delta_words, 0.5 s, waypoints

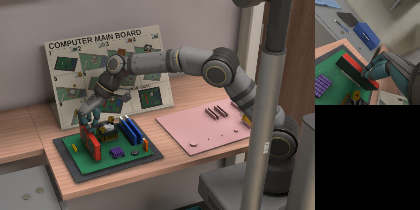R -196 867 1266, -1 100 0, -90 -1 -44, 0, tips 12 32 105, 15 40 104, 5 38 54. Base. Camera 1831, 1 52 85, 100 -1 0

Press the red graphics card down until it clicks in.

R down 10 away 1 tipright 1t501509497i501495498m500500500 B500500500
